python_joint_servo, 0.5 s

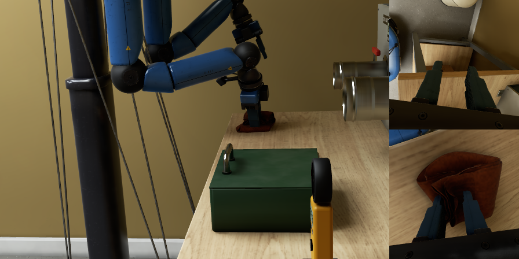R joints -19 -8 109 23 -89 29, 379 -21 38, 6 43 -90, 13 89 43, 28. L joints 30 -10 136 11 -108 -115, 377 340 167, 35 0 -94, 94 0 35, 36. Torso joints 816. Base. Camera 469 -1682 453, -16 95 -25, 99 15 -6
right.servo_j([-0.332, -0.146, 1.904, 0.399, -1.550, 0.508])
right.gripper.move(0.028)
left.servo_j([0.520, -0.172, 2.381, 0.187, -1.891, -2.006])
left.gripper.move(0.036)
torso.move(0.816)
base.move(0.000, 0.000, 0.000)

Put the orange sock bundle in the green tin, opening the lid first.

right.servo_j([-0.347, -0.092, 2.015, 0.347, -1.771, 0.239])
right.gripper.move(0.048)
left.servo_j([0.520, -0.171, 2.379, 0.187, -1.891, -2.006])
